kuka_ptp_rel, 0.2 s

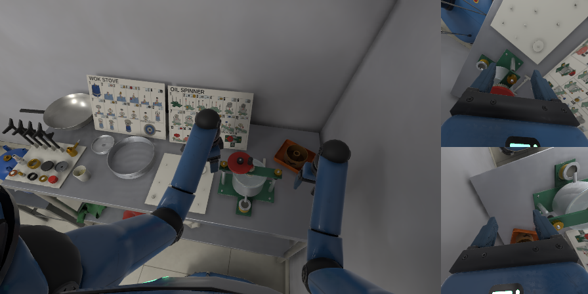R joints 4 12 103 0 -115 2, 493 -242 227, 0 0 -100, 10 100 0, 75. L joints -11 20 94 0 -114 -51, 535 126 243, 0 0 -100, 89 46 0, 75. Torso joints 835. Base. Camera 102 13 951, 58 10 -81, 17 -98 0

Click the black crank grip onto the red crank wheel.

L: PTP_REL {A1 4.78, A2 -4.01, A3 4.50, A4 -0.05, A5 -0.43, A6 2.39}
